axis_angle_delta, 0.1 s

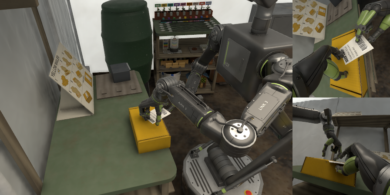R 408 -23 856, 71 65 -28, 43 -7 90, 15, tips 15 25 125, 16 67 126, 6 43 74, -10 40 66, -21 39 60. L 486 54 871, 5 20 -98, -49 86 15, 49, tips 15 -14 124, 24 -79 126, 6 -79 125, -10 -40 67, -22 -39 59. Base. Camera 639 728 1504, -15 -79 -59, -98 22 -3

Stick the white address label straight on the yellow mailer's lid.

right position: 0.1 -0.4 -0.1; rotation: 0.01 0.01 1.00 3.0; gripper: 0.8; thumb: 0.0 0.4 0.0; index: 0.0 -0.6 0.0; middle: 0.0 0.0 0.0; ring: 0.0 0.0 0.0; little: 0.0 0.0 0.0
left position: 0.1 0.2 -0.5; rotation: 0.92 0.28 0.26 0.8; gripper: 5.2; thumb: 0.0 0.0 0.0; index: 0.0 -0.5 0.0; middle: 0.0 0.0 0.0; ring: 0.0 0.0 -0.1; little: 0.0 0.0 0.0
base: 0.0 0.0 0.0
